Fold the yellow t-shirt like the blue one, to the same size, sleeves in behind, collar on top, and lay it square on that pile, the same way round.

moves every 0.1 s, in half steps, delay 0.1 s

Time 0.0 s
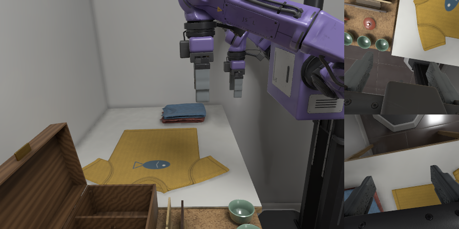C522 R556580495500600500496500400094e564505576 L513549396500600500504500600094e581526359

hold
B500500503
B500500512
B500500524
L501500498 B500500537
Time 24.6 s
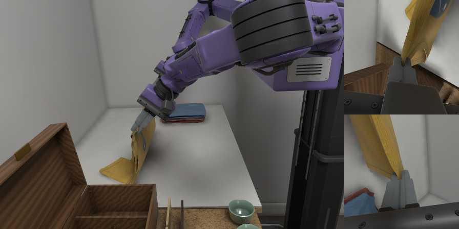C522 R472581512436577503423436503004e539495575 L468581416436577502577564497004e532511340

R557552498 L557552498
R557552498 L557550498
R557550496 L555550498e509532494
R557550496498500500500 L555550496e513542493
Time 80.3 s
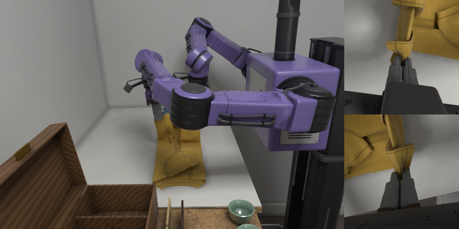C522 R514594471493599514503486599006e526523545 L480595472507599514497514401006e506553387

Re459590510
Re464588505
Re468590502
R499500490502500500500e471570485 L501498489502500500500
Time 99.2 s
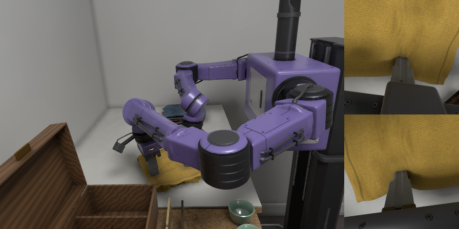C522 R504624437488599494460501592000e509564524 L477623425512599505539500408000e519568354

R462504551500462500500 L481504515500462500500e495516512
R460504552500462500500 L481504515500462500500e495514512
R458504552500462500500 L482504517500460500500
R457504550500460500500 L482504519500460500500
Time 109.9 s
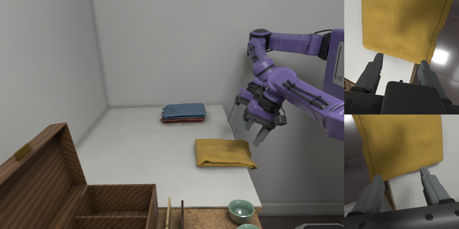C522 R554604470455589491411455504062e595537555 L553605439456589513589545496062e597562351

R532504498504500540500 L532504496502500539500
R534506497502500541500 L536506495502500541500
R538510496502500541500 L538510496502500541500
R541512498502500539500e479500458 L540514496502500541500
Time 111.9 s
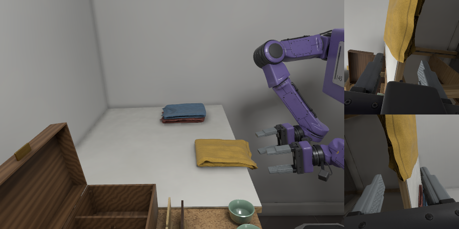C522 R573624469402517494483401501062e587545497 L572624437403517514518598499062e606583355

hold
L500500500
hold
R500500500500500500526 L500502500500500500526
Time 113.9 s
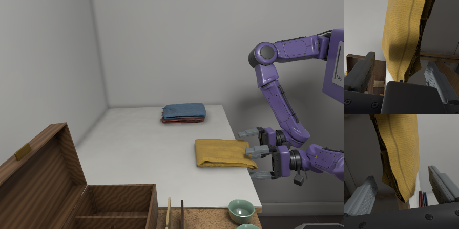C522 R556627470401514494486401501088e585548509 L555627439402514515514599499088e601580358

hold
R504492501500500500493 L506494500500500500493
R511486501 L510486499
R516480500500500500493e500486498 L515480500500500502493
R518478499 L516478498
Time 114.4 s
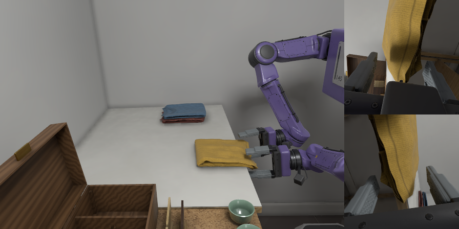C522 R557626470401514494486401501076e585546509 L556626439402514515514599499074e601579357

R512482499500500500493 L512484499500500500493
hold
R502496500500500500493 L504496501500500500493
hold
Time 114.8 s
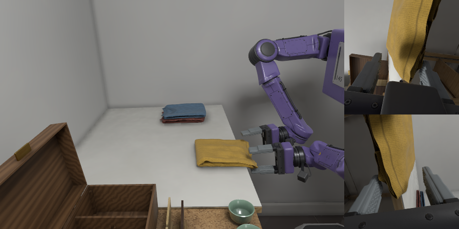C522 R559623470401514494486401501069e584545509 L557623439402514515514599499067e602579356

R500500500500500500493 L502500500500500500493
L500500500
R500500500500500500493 L500500500500500500493
hold
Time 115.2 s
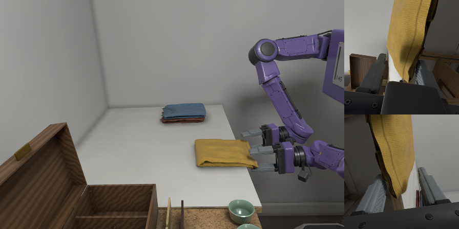C522 R559623470401514494486401501055e584545509 L558623439402514515514599499053e602579356

R500500500500500500493 L500498500500500500493
hold
R500500500500500500493 L500500500500500500493
hold
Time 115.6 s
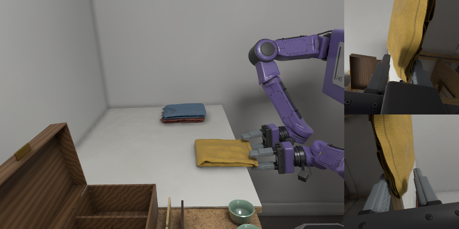C522 R559623470401514494486401501034e584545509 L558623439402514515514599499032e602579356

hold
hold
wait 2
R498502500500500500493 L498502500500500500493
R494506501 L494506501
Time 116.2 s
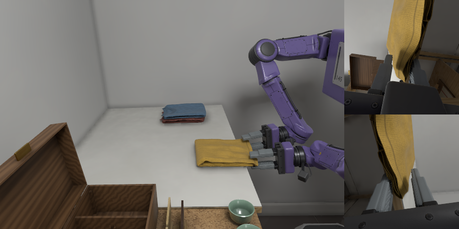C522 R559623470401514494486401501034e584545509 L558623439402514515514599499032e602579356

R492508500500500500493 L492508502500500500493
R492506500 L490506501
R494504500500500500493 L494504500500500500493
hold
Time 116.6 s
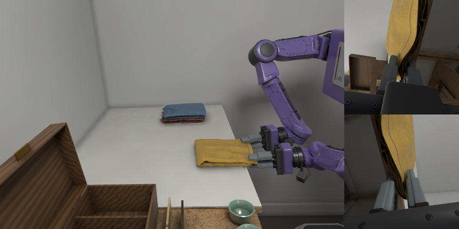C522 R558624470401514494486401501020e584546509 L557624439402514515514599499018e601579357

R498500500500500500495 L500500500500500500496
hold
R500500500500500500497 L500500500500500500497
hold
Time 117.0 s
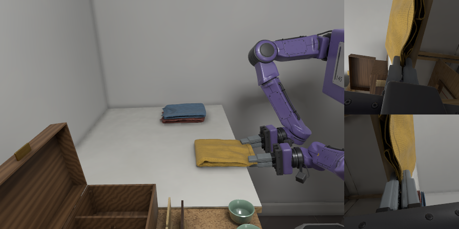C522 R557624470401514494486401501007e584546510 L556624439402514515514599499006e601579357

hold
L500500500500500500504
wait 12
R498488500500500494500 L500486500500500494500
R498474500498500486500 L498474500500500485500
R498462500499500480500 L498462500499500480500
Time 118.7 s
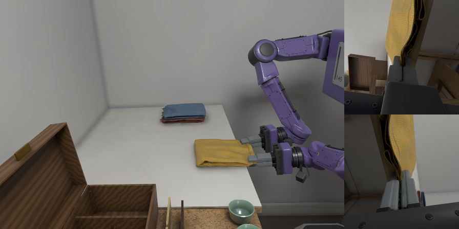C522 R557624470401515494484401500007e584545510 L556624439402515515515599499006e601579357

R498458500498500478500 L496458501498500478500
R498458500498500478500 L496458501498500478500
R496456501498500478500 L496458501500500475500
R496456499498498476500 L496458501500500475500
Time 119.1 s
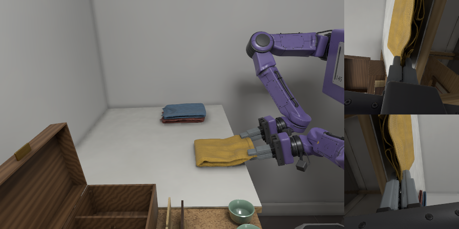C522 R557616470404529494471404501007e584537523 L555616439405528514529596499006e600572353

R496456499497498474500 L496458501499500473500
R494458500497498474500 L494458501497500474500
R492458502499500471500 L492458500497500472500
R490458502499500471500 L490458502499500471500
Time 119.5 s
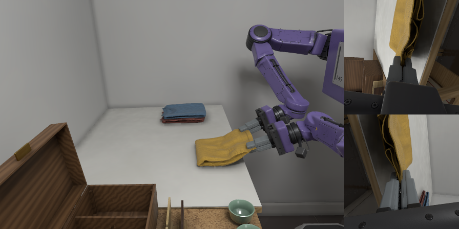C522 R556611470409540493459409502007e586533532 L555611439410540514540591498006e599568351

R488456501498500469500 L490456502498500469500
R488456503498500469500 L488456503498500469500
R486456503498500468500 L486456503498502468500
R485456504498500468500 L487456505499500465500
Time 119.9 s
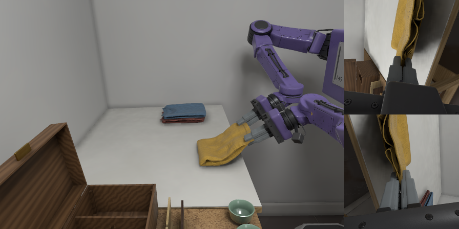C522 R554603471418557493443418502007e592528546 L553603440418556514556582497006e598560349

R485456504497500466500 L485456504499500465500
R485456506497500466500 L487456505499500465500
R487456505497500466500 L487456505499500465500
R489454505497498464500 L489454507499500465500
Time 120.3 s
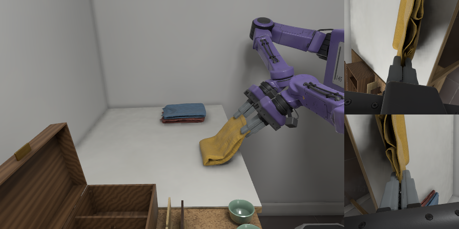C522 R552597472428569493431428503007e595526551 L550597440429569513569572497006e597556349

R491456506497500464500 L492454508499500463500
R493456506497500464500 L494456508499500463500
R494456508497500464500 L496456507499500463500
R494456510497500464500 L496458509499502463500
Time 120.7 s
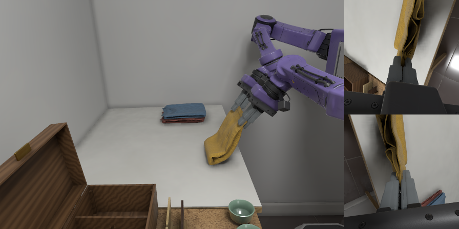C522 R550590473443582492418443504007e599523556 L549590441444582513582557497006e594551351

R496456509497500464500 L497456511499502463500
R497458511497500464500 L497458513499500463500
R497460513497500466500 L498458515497500466500
R499460513497500466500 L500460515497500466500
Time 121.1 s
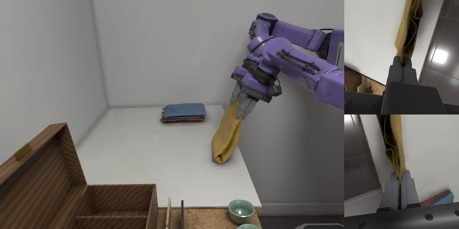C522 R549583474460591491408460504007e600521557 L548583443461591513592540496006e591547355

R502462514499500465500 L500460515498500468500
R503462514498498468500 L504462515500500467500
R505462513498498468500 L506464515500500467500
R506464515498500469500 L506466515498500469500
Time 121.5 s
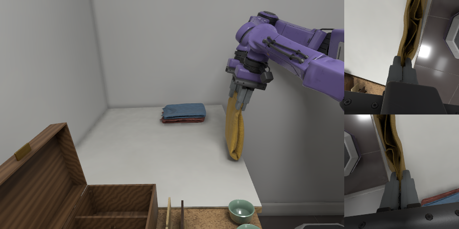C522 R549577476477597490403477504007e601519556 L548577445478597512597523496006e588542361

R508466515498500469500 L508466516498500469500
R508468516498500469500 L508468516499500471500
R508470516499500471500 L508468516499500471500
R509470518499500473500 L509470518499500473500
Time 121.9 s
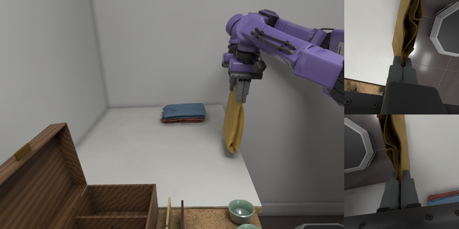C522 R550572479493599489400494504007e601517555 L549572448494599511600506496006e586538367

R509472518499500473500 L509472520499500473500
R509472520499500473500 L509474520497500474500
R509474520499500473500 L509474520498500476500
R509474520500500475500 L509474520498500476500
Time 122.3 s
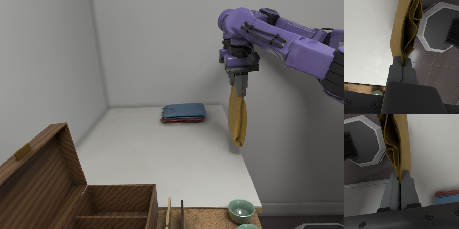C522 R552568482508599489400508504007e600516554 L551568451509599510600492496005e584535372

R511476520498500476500 L509474518500500477500
R508482515 L507482513499500482500
R504490507499500490500
L503496503
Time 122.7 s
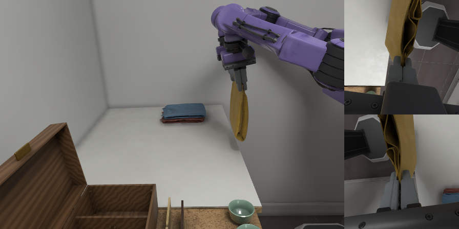C522 R553564485519597488402520504007e600515552 L552564454520597510598480496005e583532378

R502498500
hold
hold
hold
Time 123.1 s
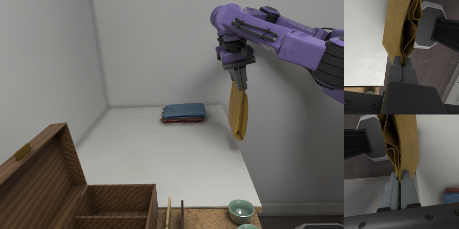C522 R553564485520597489402521504007e600514552 L552564454521597510598479496005e583532379

hold
hold
R500500500
hold
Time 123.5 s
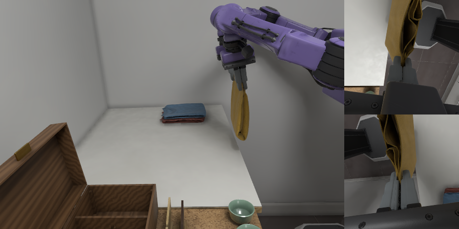C522 R553564485520597489402521504007e600514552 L552564454521597510598479496005e583532379

hold
hold
hold
hold
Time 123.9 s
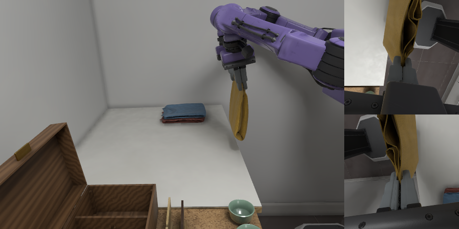C522 R553564485520597489402521504007e600514552 L552564454521597510598479496005e583532379

hold
hold
hold
hold
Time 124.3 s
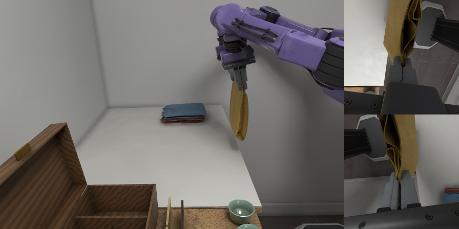C522 R553564485520597489402521504007e600514552 L552564454521597510598479496005e583532379

hold
hold
hold
hold
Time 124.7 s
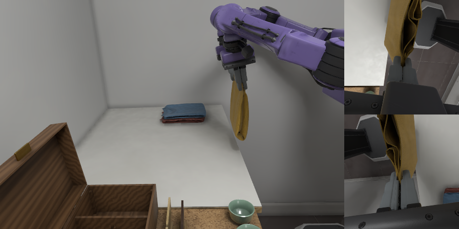C522 R553564485520597489402521504007e600514552 L552564454521597510598479496005e583532379

hold
Re505484497
Re515456486
Re524432473
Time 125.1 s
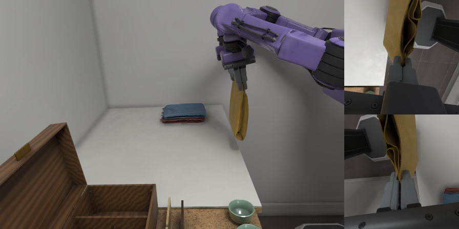C522 R553564485520597489402521504007e600514552 L552564454521597510598479496005e583532379

Re531418461
Re535414452
Re539416443
Re538420432
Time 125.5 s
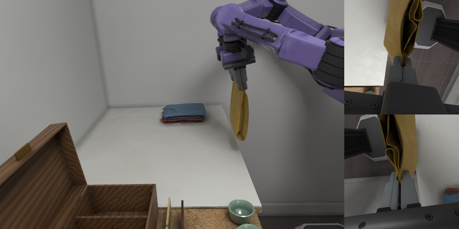C522 R553564485520597489402521504007e606499545 L552564454521597510598479496005e583531379

Re540426424
Re540432413 L500498500
Re540438405
R500498500e538448399
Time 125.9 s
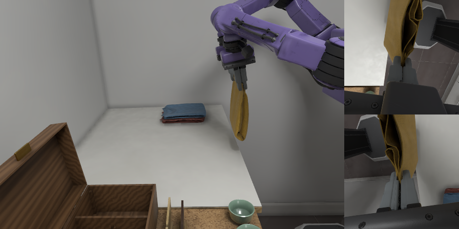C522 R553564485520597489402521504007e610490536 L552564454521597510598479496005e583531379

Re529464418
hold
hold
hold
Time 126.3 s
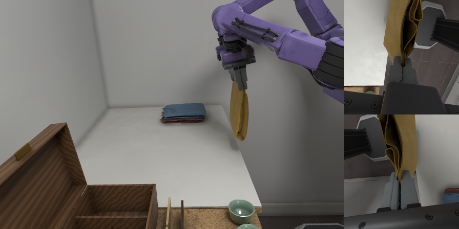C522 R553564485520597489402521504007e616484522 L552564454521597510598479496005e583531379

hold
hold
hold
R500498500
B501500500
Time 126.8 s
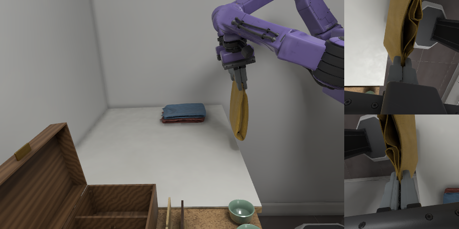C522 R553564485520597489402521504007e616484522 L552564454521597510598479496005e583531379

B510500500
R500500500 B522500500
B528500500
B523500500
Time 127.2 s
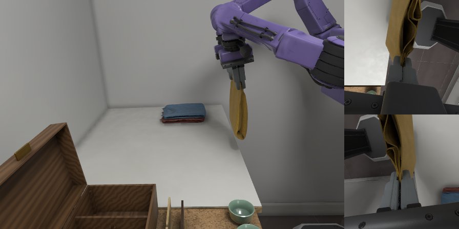C522 R550563485519597489402520504007e612483522 L549563454520597510598480496005e578531379

B512500499
B510500493
B519500484
B533499475
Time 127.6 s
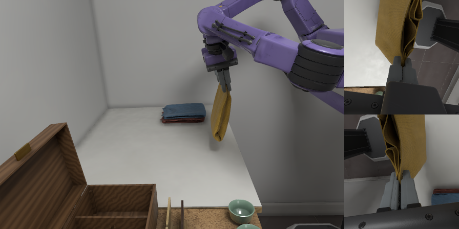C522 R541564486520597489402521505007e605484522 L540564455522597510598479495005e571531380

L485508504 B545499467
R481512505 B554498461
B561498455
R505496503 B564497452
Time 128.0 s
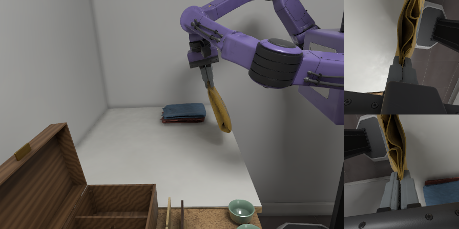C522 R527564498519597487403521513007e594484529 L523564467522597508597479487005e547531390

B566497452
B564497453
B561497456
B555498460
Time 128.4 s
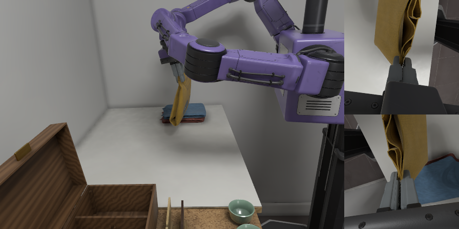C522 R508564520517597484406521527007e578483541 L500564490523597505594479473005e511531410

B546498468
B535499475
B524499483
R505496495 L507496494 B512499492
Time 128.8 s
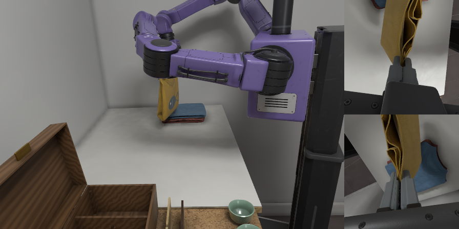C522 R494564539515597482409521537007e565484552 L482564510524597502590479463005e485531429

R503498495
hold
hold
hold
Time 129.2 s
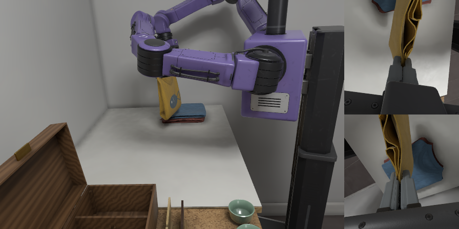C522 R493564539515597482410521538007e565484552 L482564510523597502590479462005e484531430

L497502503
hold
hold
hold
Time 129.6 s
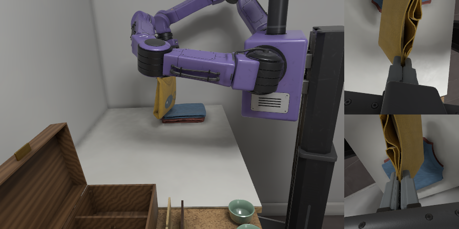C522 R493564540515597482410521538007e565484552 L482564511523597502590479462005e484531430

B500500500
hold
hold
hold
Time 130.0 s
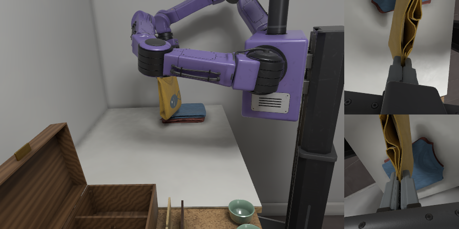C522 R494564539515597482410521538007e565484552 L482564511523597502590479462005e484531430

hold
hold
hold
hold
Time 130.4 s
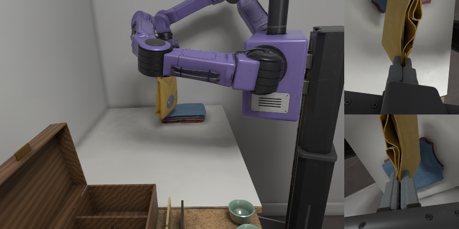C522 R494564539515597482410521538007e565484552 L482564511523597502590479462005e484531430

hold
hold
hold
hold
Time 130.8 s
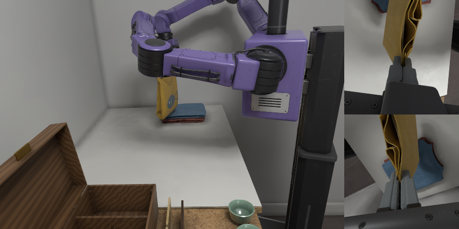C522 R494564539515597482410521538007e565484552 L482564511523597502590479462005e484531430

hold
hold
hold
hold
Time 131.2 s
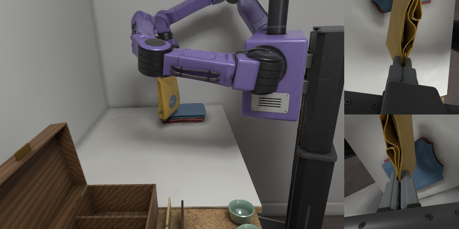C522 R494564539515597482410521538007e565484552 L482564511523597502590479462005e484531430

hold
hold
hold
hold
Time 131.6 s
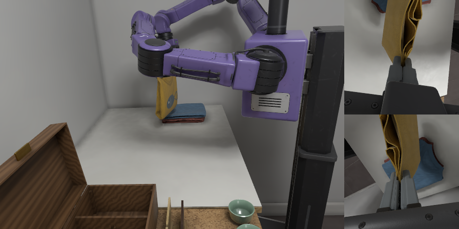C522 R494564539515597482410521538007e565484552 L482564511523597502590479462005e484531430

hold
hold
hold
hold
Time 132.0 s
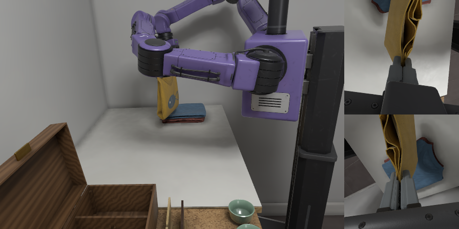C522 R494564539515597482410521538007e565484552 L482564511523597502590479462005e484531430

R508500506500498498500 L512500505500498498500
R518500512499496496500e507502519 L521500511499496496500
R525502518499494494500e511504528 L531502517499494494500
R528502522499492494500e513504534 L537502522499492494500
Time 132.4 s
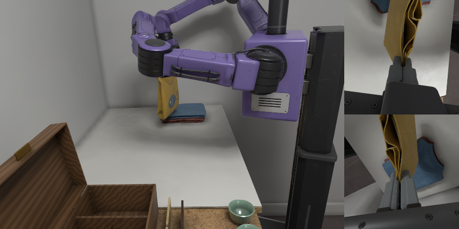C522 R494564540516597482410521537007e565484553 L483564511524597502590479463005e484532430

R529502524499492494500e513506534 L539502523499492494500
R529502524499490494500e513506534 L541502523499490494500
R531502525498490492500e515508535 L541502523500490492500
R532502527498490492500e514506531 L543502522500490492500
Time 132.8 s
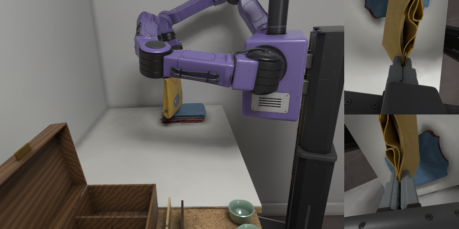C522 R499564544520596482409525532007e568485560 L489564515527596502592475468005e484534434

R534502526500490492500e515504525 L545502523500490492500
R536502528500490492500e515500519 L548502525498490492500
R536502528500490492500e516500514 L550502526498490492500
R538502529498488492500e516498514 L551502528498488490500
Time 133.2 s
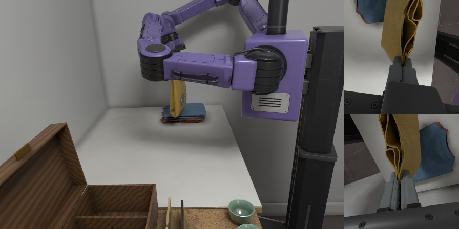C522 R504565548524595483408528527007e570485563 L495565519530595504592472473005e485536436

R539502531498488490500 L551502528499488490500
R539502533498488490500 L551502528499488490500
R539502531498488490500 L553502528499488490500
R539502531498488490500 L553502530498488490500
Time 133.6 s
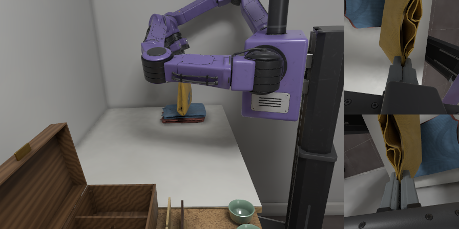C522 R510565553529594484408532521007e573485565 L503565523535594505592467479005e486539441

R539502531498488490500 L553502530498488492500
R539502531499488490500 L553502530498488492500
R538502529500488492500 L551502528498488492500
R538502529500488492500 L548502527499488490500
